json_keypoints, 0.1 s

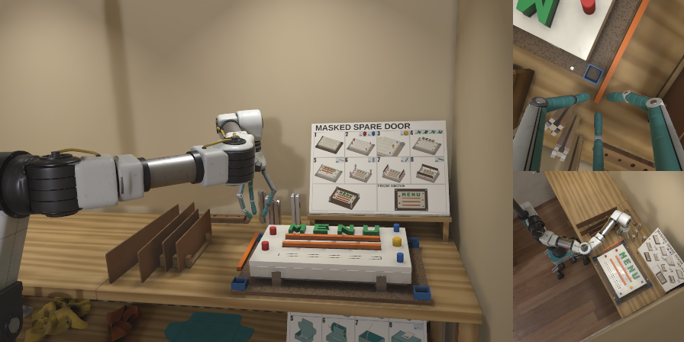R 666 -449 92, 0 0 -100, 7 100 0, 35, tips 0 -24 200, 20 12 199, -21 11 200. Base. Camera -783 -809 609, 94 23 -25, 22 -97 -6
{"arm": {"points": [665.9, -448.2, 211.5, 663.7, -476.0, 91.6, 667.7, -421.3, 91.4], "thumb": [0.0, -24.3, 200.0], "index": [20.3, 12.2, 199.3], "middle": [-20.5, 11.4, 199.7]}, "base": [0.0, 0.0, 0.000]}

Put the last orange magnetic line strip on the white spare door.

{"arm": {"points": [674.7, -435.2, 169.9, 674.6, -463.4, 49.9, 674.2, -407.8, 49.8], "index": [19.6, 11.6, 198.7], "middle": [-20.8, 11.5, 199.7]}, "base": [0.0, -0.2, 0.000]}
